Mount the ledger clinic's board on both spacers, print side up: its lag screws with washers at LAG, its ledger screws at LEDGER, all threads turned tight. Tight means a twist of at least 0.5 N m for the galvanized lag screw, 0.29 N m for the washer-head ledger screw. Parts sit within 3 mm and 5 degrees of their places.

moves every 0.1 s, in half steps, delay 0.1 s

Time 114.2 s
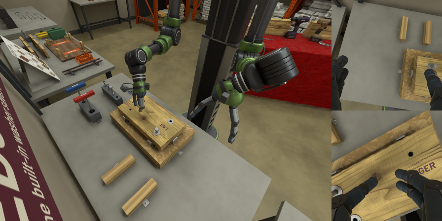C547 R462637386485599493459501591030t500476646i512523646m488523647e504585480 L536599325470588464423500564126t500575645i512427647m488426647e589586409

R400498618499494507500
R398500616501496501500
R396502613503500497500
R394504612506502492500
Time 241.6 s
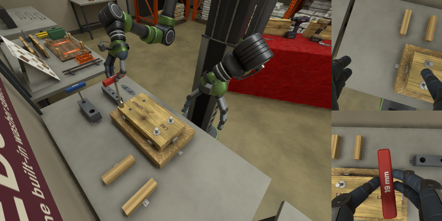C547 R444595386473589464419499559017t500482645i512517647m488517647e494583476 L530598334482591463417506556120t500569645i512432647m488432647e588587413

R632488424499474499500
R631488422500474500500
R631490422500478500500
R628494419500480500500
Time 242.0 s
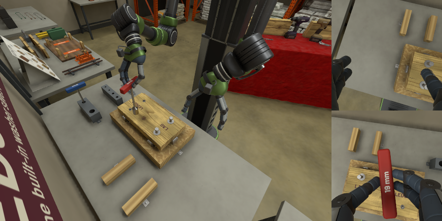C547 R464594374478589461412499548017t500482645i512517647m488517647e498582472 L530598334482591463417506556120t500569645i512432647m488432647e588587413

R624498418499486499500
R613504421
R590508434
R564514451
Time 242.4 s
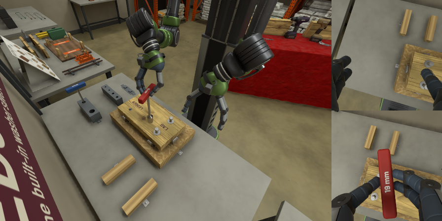C547 R482594361481589460409499541017t500482645i512517647m488517647e501581466 L530598334482591463417506556120t500569645i512432647m488432647e588587413

R537518475
R518520490
hold
hold
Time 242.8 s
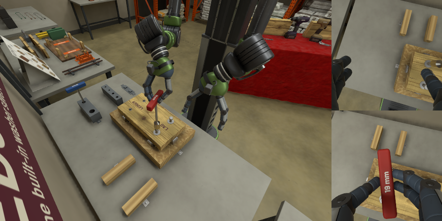C547 R488597356481589459409500541017t500482645i512517647m488517647e504580463 L530598334482591463417506556120t500569645i512432647m488432647e588587413

hold
hold
R500498503
hold
hold
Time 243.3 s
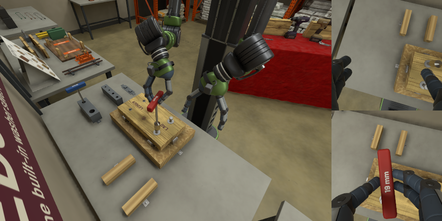C547 R488598356482589459409500541017t500482645i512517647m488517647e504580463 L530598334482591463417506556120t500569645i512432647m488432647e588587413

R499498504
hold
hold
Rm500492496
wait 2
